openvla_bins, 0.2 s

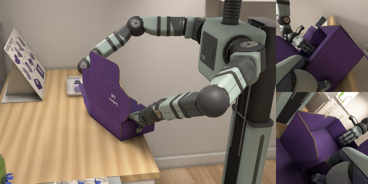R -155 72 1613, 2 94 34, 71 23 -66, 0, tips 13 32 104, 18 43 106, 3 40 105, -10 35 100. L -6 153 1437, -17 80 58, 53 57 -63, 5, tips 13 -36 103, 18 -53 103, 4 -54 103, -10 -54 101. Base. Camera 1530, 3 -92 -39

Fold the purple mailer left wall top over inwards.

128 128 128 128 128 128 0 128 128 128 128 128 128 128 128 128 128 128 128 128 127 126 137 126 133 0 128 127 127 128 126 129 128 127 128 128 128 128 128 128 128
